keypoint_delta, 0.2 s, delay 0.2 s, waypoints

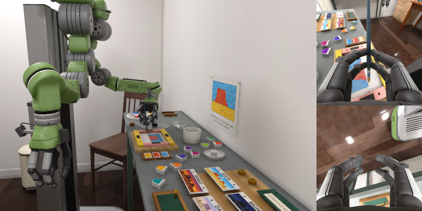R -276 317 583, 0 100 0, 16 0 99, 30, tips 18 -23 147, 18 22 146, -18 23 147, -18 -23 147. L -56 306 1127, -13 50 -86, -99 0 15, 3, tips 19 8 146, 18 -11 146, -18 -11 146, -18 9 146. Base. Camera 413, 0 20 98, 100 -1 0

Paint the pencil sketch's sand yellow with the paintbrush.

R500500500501500504499500495i500499499m500499499r500501499 L500505501504500498496500500t500474484i501538474m501535478r501465477 B500500500
